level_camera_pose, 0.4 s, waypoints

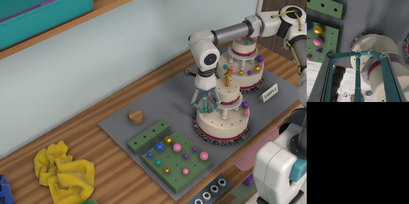R 168 1009 952, 6 100 3, 89 -7 45, 16, tips 0 -14 199, 13 8 200, -12 7 199. Camera 1158, -3 71 70, 100 4 0
R542752488506600503589493545016t500500500i500500500m500500500

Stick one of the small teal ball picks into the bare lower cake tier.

R542753488506600503589493545002t500505499i494497498m504497499
